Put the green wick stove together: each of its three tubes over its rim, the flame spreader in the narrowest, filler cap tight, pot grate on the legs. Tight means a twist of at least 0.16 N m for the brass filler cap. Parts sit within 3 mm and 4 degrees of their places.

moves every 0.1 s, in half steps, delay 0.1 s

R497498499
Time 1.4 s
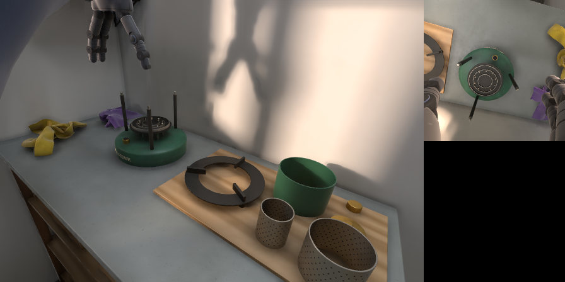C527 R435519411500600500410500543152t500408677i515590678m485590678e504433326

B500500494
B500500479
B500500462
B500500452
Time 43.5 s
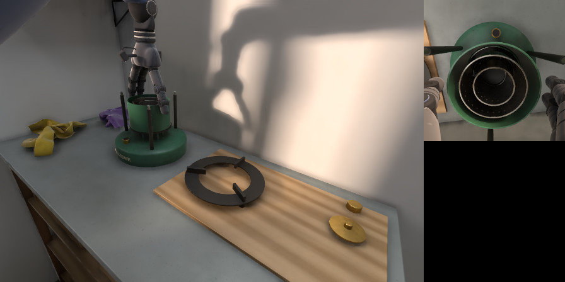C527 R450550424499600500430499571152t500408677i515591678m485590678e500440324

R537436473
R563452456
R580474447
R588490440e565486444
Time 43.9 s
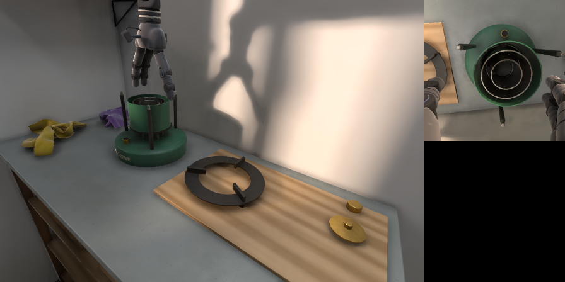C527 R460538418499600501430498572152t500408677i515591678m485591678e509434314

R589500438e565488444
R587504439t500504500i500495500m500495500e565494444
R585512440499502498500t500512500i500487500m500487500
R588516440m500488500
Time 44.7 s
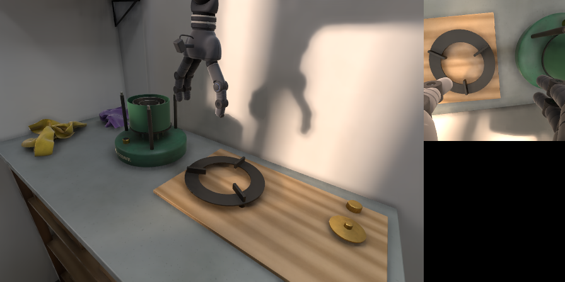C527 R498544392499600501431498572124t500424677i515571678m485571678e537433287

R586524441t500506499i500488500m500488500
R586526441t500507499i500488500m500488500e550516445
R585528442t500508500i500488500m500488500
R582528441499500498500t500509500i500488500m500488500
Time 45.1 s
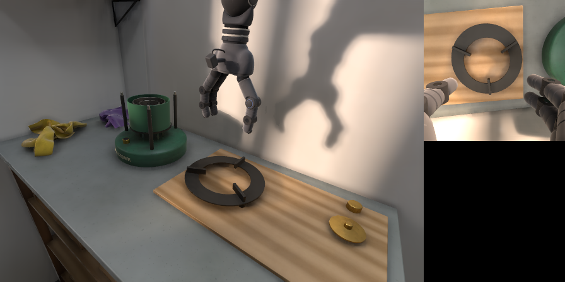C527 R517549380499600501431499572102t500432677i515557678m485557678e548437274

R584530440t500510500i500488495m500488495e544522444
R586530441t500510500i500488490m500488490e540520444
R583530443499500498500t500510500i500487484m500487484e538524445
R583532443t500509500i500488486m500489486e539528447
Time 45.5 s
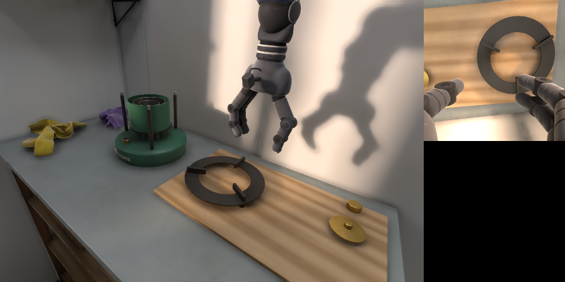C527 R535556368499600500430499572075t500443677i515541671m485541671e557441261

R583534443t500511494i500490492m500490492e539528447
R583532443t500512489i500497497m500497497e550546445
R583534443t500512485i500496499m500496499e554562445
R584538440498500496500t500513487
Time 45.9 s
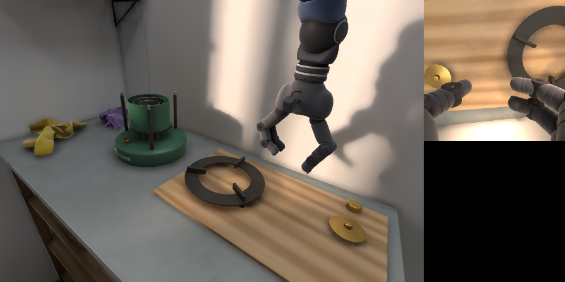C527 R552564356499600500430499572050t500458669i515531660m485531661e567450248

R582538441t500510492i500498500
R579538445t500501502i500499500
R578540446t500497504i500497499m500496499e528536451
R577542449t500499499i500499500m500499500e523532455
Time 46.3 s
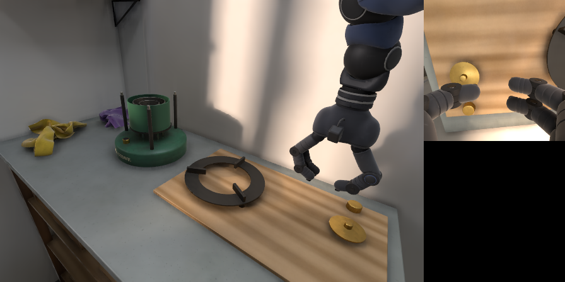C527 R570573344500600500430500572039t500467661i515529660m485529660e574458237

R558538459t500502496i500501500
R537532473t500503496i500501500m500502500e522538477
R517516486t500502498i500501500m500501500e517532489
Rt500502500e509516495
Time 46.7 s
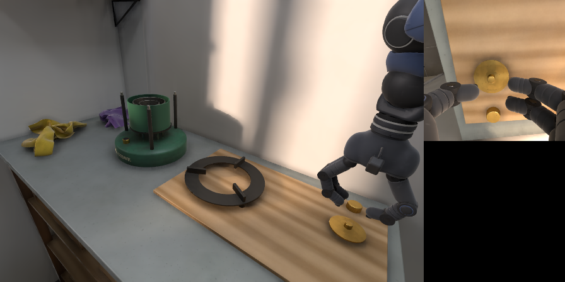C527 R582581336500600500430500572038t500468659i515528660m485528660e577464231

Rt500502500
hold
hold
hold
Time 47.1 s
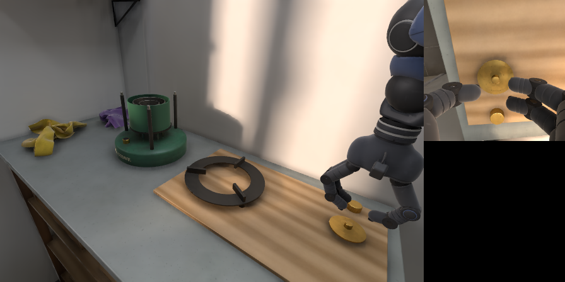C527 R582581336500600500430501572036t500470658i515528660m485528660e577464231

R498514501t500505500i500495500m500495500
R496532502
R496546500501500502500e520544503
R496546500t500503500i500495500m500495500e524556498
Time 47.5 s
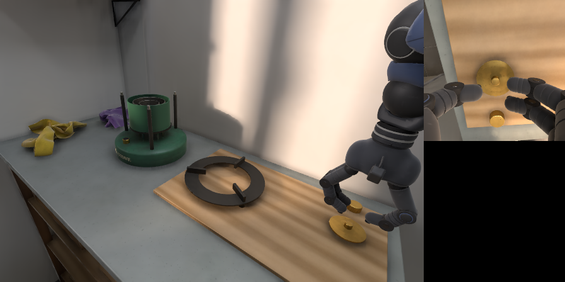C527 R582586336500600499430501572028t500474659i515524660m485524660e579468232

R496538497e520546498
R497524499t500502500
R497508499t500499500i500499500m500500501
R496500500t500501499i500498500m500498500
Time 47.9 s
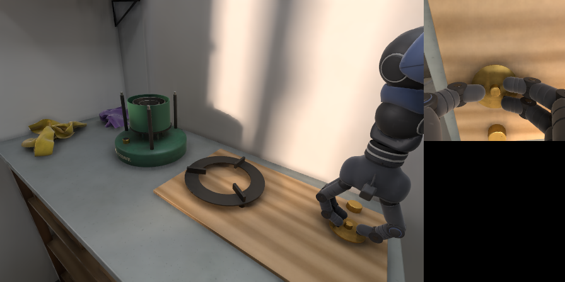C527 R582593336500600500430500572022t500476659i515521660m485520660e582474232

Rt500504500i500496500m500496500
R497498499t500505500i500495500m500495500
Rt500505500i500495500m500495500
Rt500504500i500496500m500495500
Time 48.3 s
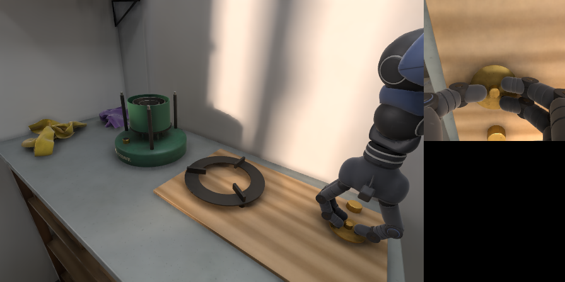C527 R582593336500600500430500572015t500480658i515517660m485517660e582474232

Rt500503500i500496500m500495500
R497502499t500503500i500496500m500495500
R497504499t500499500i500496500m500495500
R497508499i500496501m500496501
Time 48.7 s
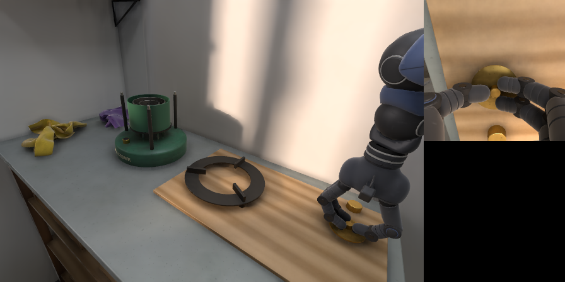C527 R582593336500600500430500572006t500483658i515512659m485511659e582474232

R498510501t500498501i500496501m500496501
Ri500496501
R499508498t500502501i500501501m500501501
R499502498t500504500i500501500m500501500
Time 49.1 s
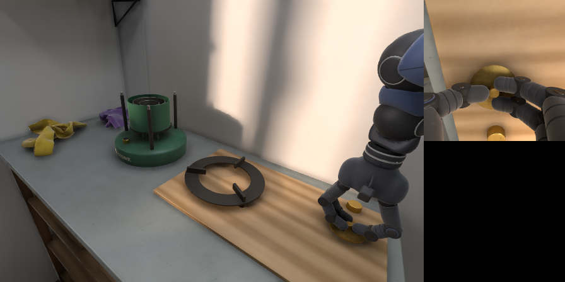C527 R582593336500600500430500572003t500481657i515508659m485507659e582474233

R499496498
R497490499t500504499i500498499m500498499
R496482500
R496474500t500503499m500497499
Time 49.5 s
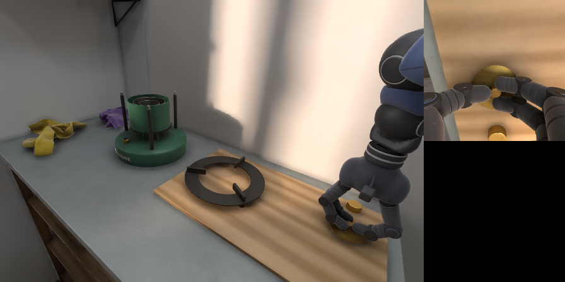C527 R582593336500600500430500572002t500484658i515510659m485508659e582474232

R497470499i500497499
R497460499
R497454499t500503499e492482498
R497466499i500497499
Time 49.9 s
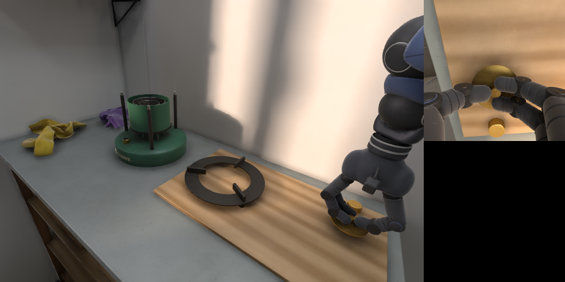C527 R582586336500600500430499572001t500484658i515509659m485507659e580471231

hold
hold
hold
R477486512
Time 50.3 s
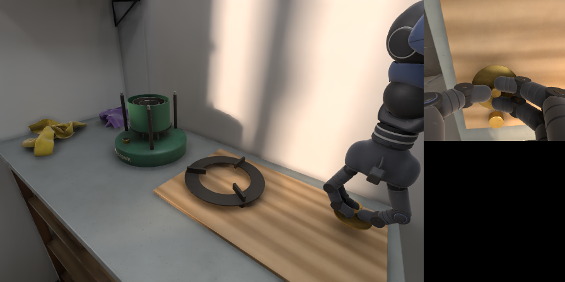C527 R582584336500600500430500572001t500484658i515509660m485507659e580470231

R454474528
R431462545e486476544
R419458551e480470554
R412454555e478468560
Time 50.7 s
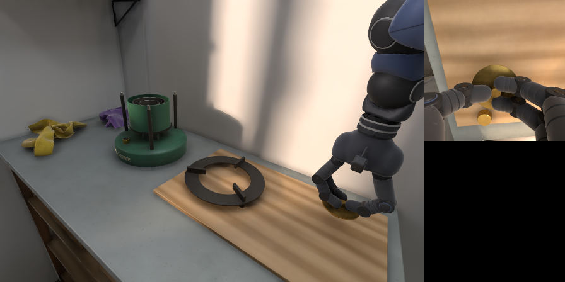C527 R572579343500600500430500572001t500484658i515509660m485507659e577465239

R410454556e478472560
R411456558e475472562
R410458556e473474563
R410456556e469474565
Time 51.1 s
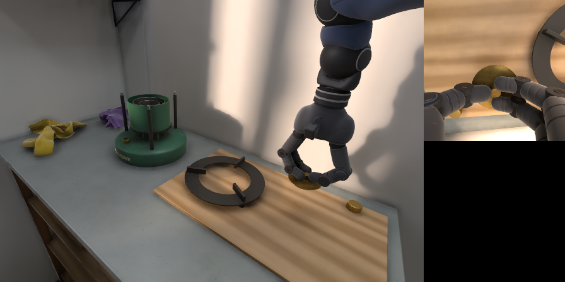C527 R554570355500600500430500572001t500484658i515509660m485507659e571458252

R408456557e468476566
R409458559e465478565
R411460558e460472565
R411460558e443452563
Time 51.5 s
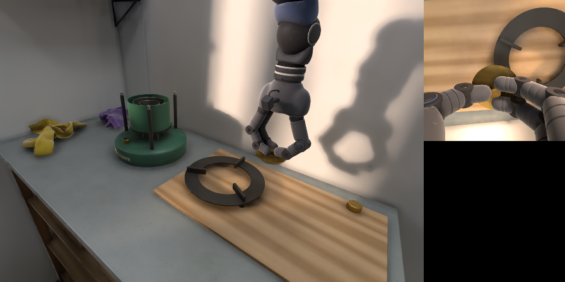C527 R535561367500600500430500572001t500484658i515509660m485507659e563451266

R408462557e439450563
R408462557e443466563
R408464557e450482564
R408466557e451488565
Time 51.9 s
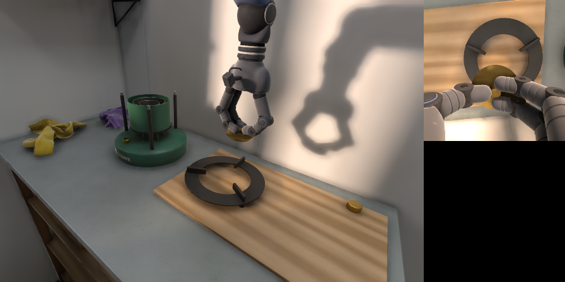C527 R517554379500600500430500572001t500484658i515509660m485507659e550442280

R407466560e448488567
R407466560e445488567
R406468558e442490566
R406470558e440492565
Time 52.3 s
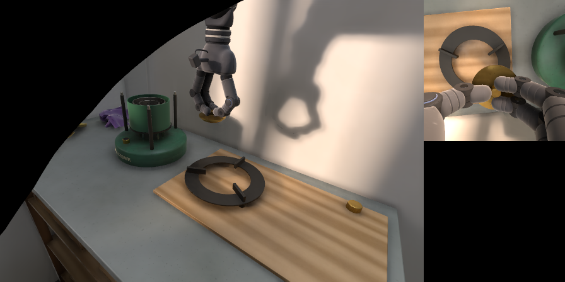C527 R498547392500600500430500572001t500484658i515509660m485507659e537438294

R406474558e435496565
R406476561e433498564
R405478559e418486559
R405482559e406476554
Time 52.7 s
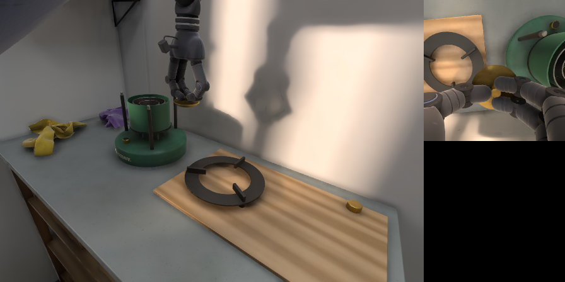C527 R479542405500600500430500572001t500484658i515509660m485507659e521436307

R405486559e409488554
R405490559e419506560
R409496559e425516559
R426500548e438516550
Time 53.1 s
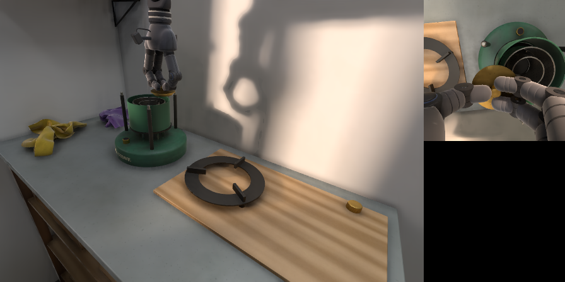C527 R460540417500600499430501572001t500484658i515509660m485507659e502434318

R445502533
R470500516
hold
hold
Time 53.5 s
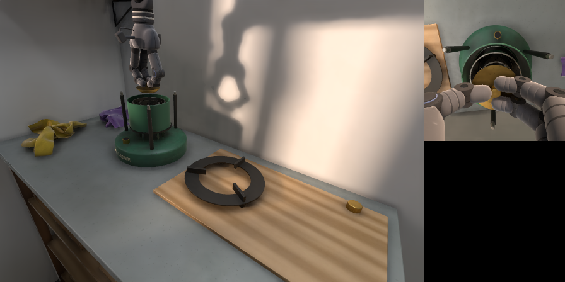C527 R450541424500600500430500572001t500484658i515509660m485507659e496436323

R499498498
R497502499
R497522499498500501500
R497540499
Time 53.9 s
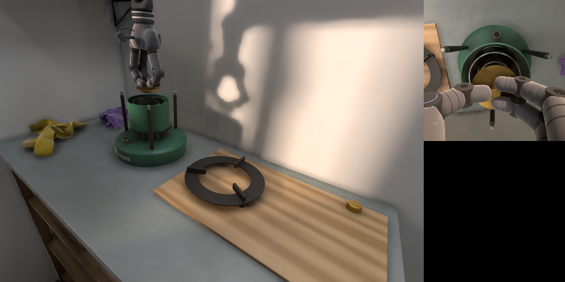C527 R450541424500600500430500572001t500484658i515509660m485507659e497437323

R498548501497500499500
R497542499
R496532497
R498522496e505512509
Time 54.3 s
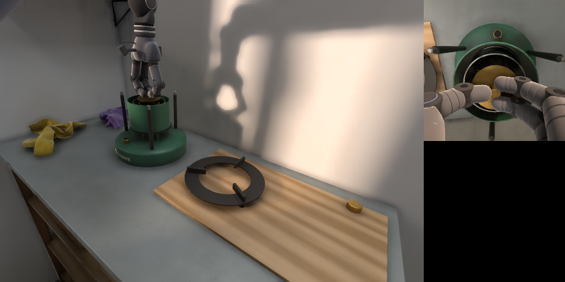C527 R450551424500600498430501572001t500484658i515509660m485507659e499442327

hold
R497502499
hold
hold
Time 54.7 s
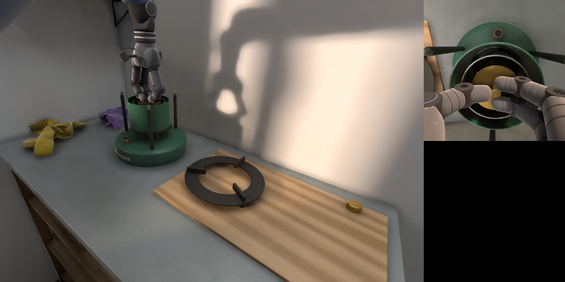C527 R451553424500600499430501572001t500485658i515509659m485507659e499442327

R497502499t500503499
Rt500501500i500501500m500502500
Rt500496501i500507501m500509501
Rt500493502i500512501m500512501
Rt500492502i500512501m500513501
Rt500493502i500511501m500511501
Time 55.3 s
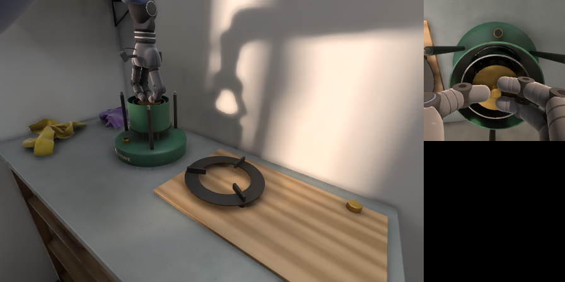C527 R451553424500600499430501572014t500480658i515517659m485516659e499442327

Rt500494502i500508501m500509501
Rm500507501
hold
R497500499i500502501
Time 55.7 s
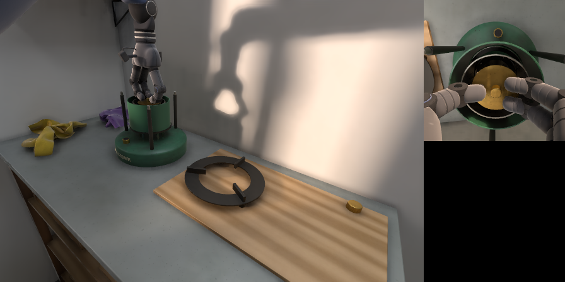C527 R451553424500600499430501572025t500476659i515524660m485525660e499442327

R497498499t500502499i500501500m500500501
R495496498t500505498i500498499m500497499
Ri500497499m500496499
R497498499
hold
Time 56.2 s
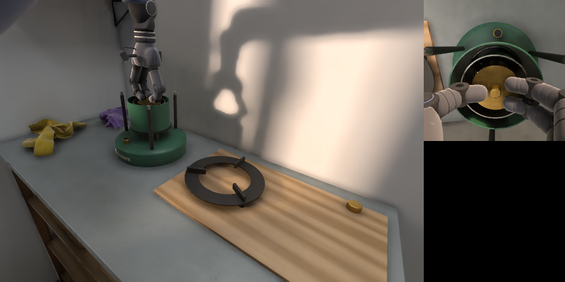C527 R450553424500600499430501572019t500480657i515522659m485522659e499442327

R497494499t500496502i500501501m500501501
R496480497t500498501i500500501m500500501
R499464498t500497501i500499501m500499501
R511460492
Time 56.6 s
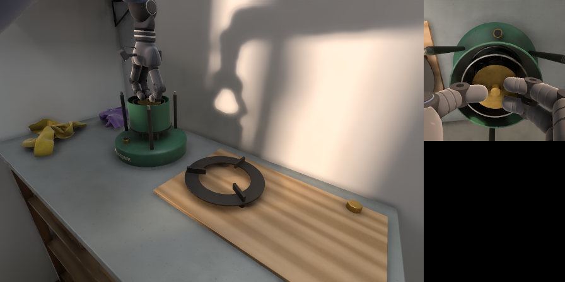C527 R450551424500600499430501572021t500478658i515522660m485522660e499440326

R530468484
R557482471e540488469
R582494462e558490459
R594502455e568494454
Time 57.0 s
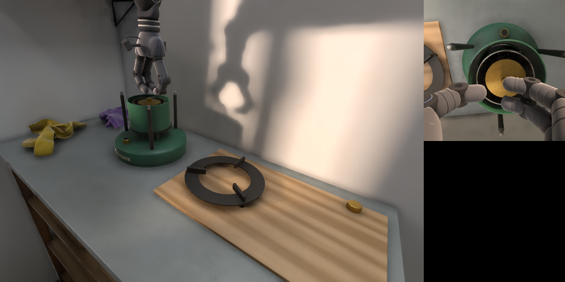C527 R459545420500600499430501572021t500477658i515521660m485521660e506437319

R595506453e570498453
R595508453500498500500e570500453
R593508454499496498500e564502451
R595510453501494497500e562502450
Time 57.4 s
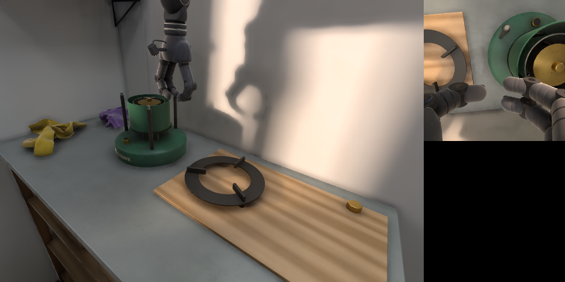C527 R480547410499600499430500571021t500477658i515521660m485521660e521436307

R593512454501494497500e558504448
R593512454502492499500e558504448
R594514455501492497500e555506447
R596512454503490496500e553506446
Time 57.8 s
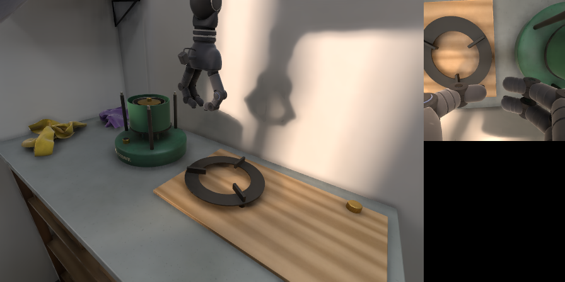C527 R500550400500600500426500567021t500477658i515521660m485521660e534436295

R593514454503490496500e550506445
R593514454503490496500e549508444
R593514454501490497500e547510445
R593516454503490496500e559528445
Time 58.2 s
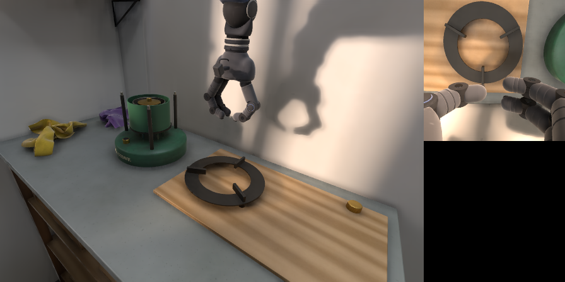C527 R520554391502600503421500562021t500477658i515521660m485521660e544438282

R593516454503488496500e568542445
R593518454504488498500e561538444
R593518454501490497500e545526445
R591516455503490496500
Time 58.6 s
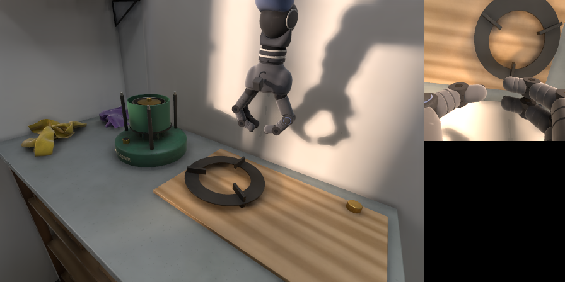C527 R541558381502600505417499555021t500477658i515521660m485521660e556444270

R591518455503490496500e554546445
R594520455503490496500e556550444
R594524455503492496500e545540448
R591524455501492497500e532530450
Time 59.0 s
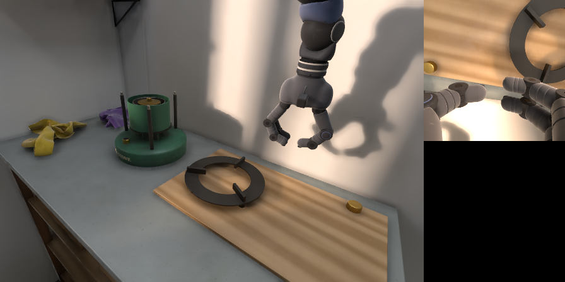C527 R561563371503600507413499549021t500477658i515521660m485521660e566452257

R590524455501492497500
R591526455501494497500e542554452
R590530455501496497500e543558454
R590536455501498497500e534548458
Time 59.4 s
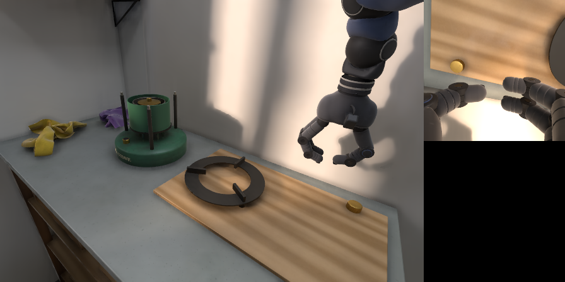C527 R580569362503600508410499544021t500477658i515521660m485521660e574461247

R581538460e524536469
R559536470e516530480
R535532481e513526491
R514520492e508516498
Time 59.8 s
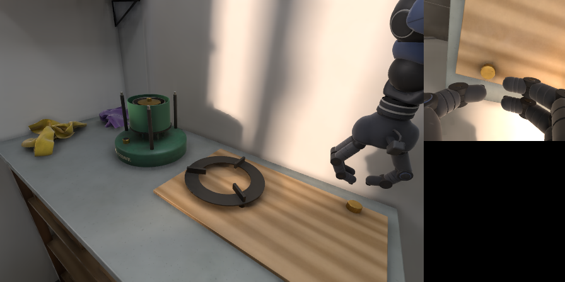C527 R596577355504600508410500543021t500477658i515521660m485521660e578467241

R504504498
hold
hold
hold
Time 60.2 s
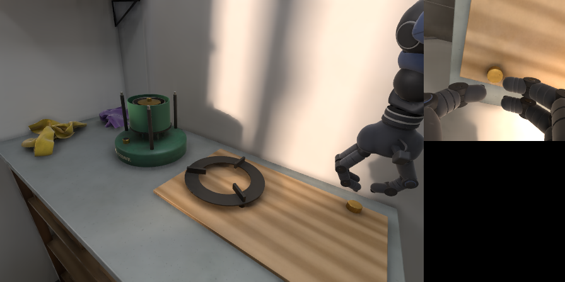C527 R597579354504600508410500544021t500477658i515521660m485521660e578467241

Rt500500501i500501501
Rt500494507i500508507m500508507
Rt500474518i500529518m500529518
Rt500446520i500547519m500548520
Rt500440511i500555511m500555511
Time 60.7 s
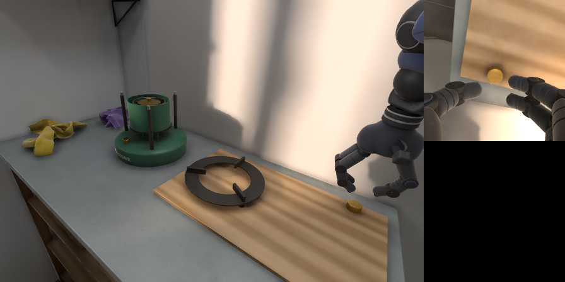C527 R597579354504600508410500544071t500453676i515546677m485546677e578467241

hold
hold
Rt500492497i500509498m500509498
Rt500497499i500507499m500508499
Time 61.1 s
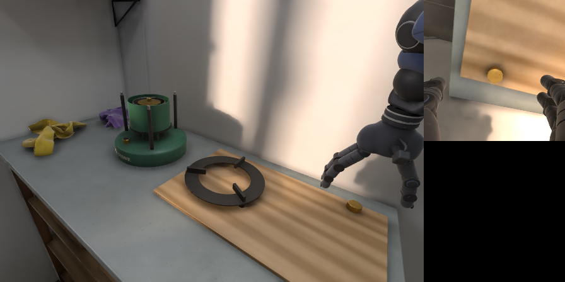C527 R597579354504600508410500544152t500410677i515585679m485584679e578467241

R497498499t500503500i500499499m500498499
R497502499t500512500i500490499m500489499
R497506499t500512500m500489500e511526499
R497506499t500511499i500490499m500490499e514534497
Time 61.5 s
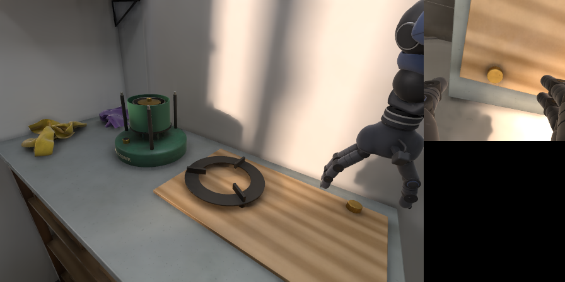C527 R597580354504600508410500544137t500419677i515578678m485578678e578469241

R499508498t500507500i500489500m500489500e514532497
R498516501t500507500i500488500m500489500
R497526499500500500500t500506500i500488500m500489500
R496532500t500507500i500488500m500489500
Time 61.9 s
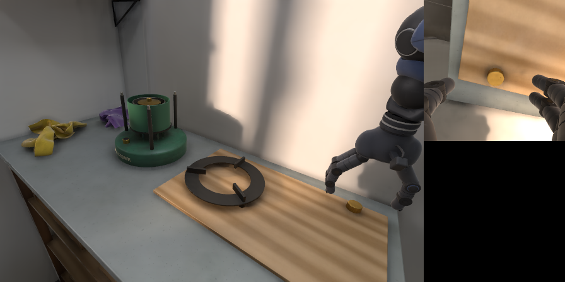C527 R597584354504600508410500544115t500428677i515566678m485566678e581473241

R497532499t500507500i500488500m500489500
R497528499t500508500i500488500m500489500
R497522499t500508500i500488500m500488500
R497512499t500509500i500488500m500488500
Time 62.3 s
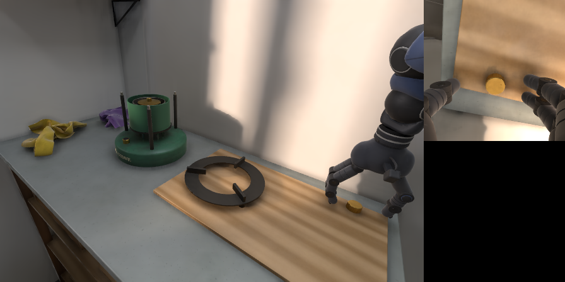C527 R597591354504600508410500544093t500437677i515552678m485553678e582477242

Rt500509500i500488500m500488500
Rt500510500i500488501m500488500
Rt500509500i500488500m500488500
Rt500510500i500488500m500488500
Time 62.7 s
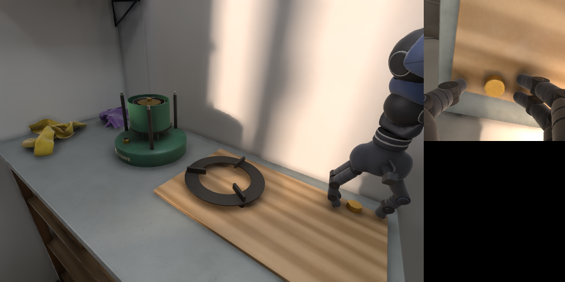C527 R597591354504600509410499544070t500448677i515542678m485539678e582477242

Rt500511500i500487500m500487500
Rt500512500i500488500m500487500
Rt500512500i500488500m500487500
Rt500513500i500487500m500494500
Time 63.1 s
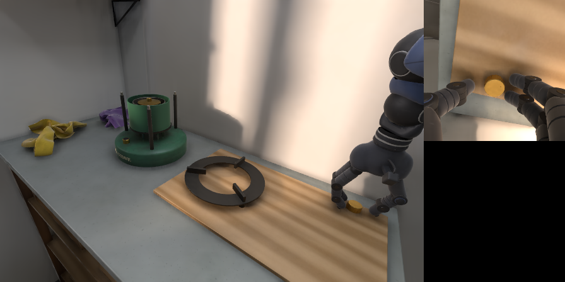C527 R597591354503600509410499544043t500461677i515529678m485524678e582477242

Rt500513500i500489500m500494500
Rt500513500i500495500
Rm500499500
Rt500502498i500497499m500496498
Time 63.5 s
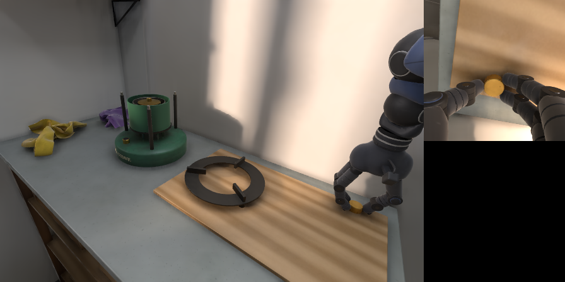C527 R597591354504600509410500544025t500473678i515522678m485521679e582477242

Rt500504497i500494498m500493497
Rt500506497i500492498m500490497
R497498499m500492498
R497492499t500507498i500495499
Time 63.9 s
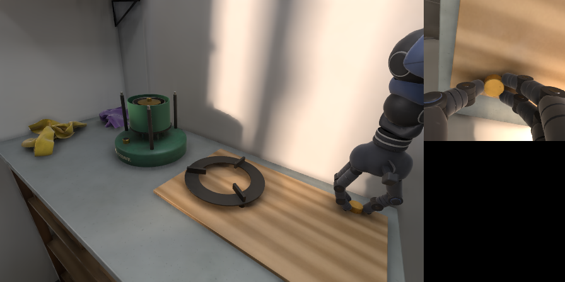C527 R597591354504600509410500544024t500473676i515520677m485518678e582477242

R497484499m500494498
R497470499e496488497
R497460499e494484497
R497454499e494484497
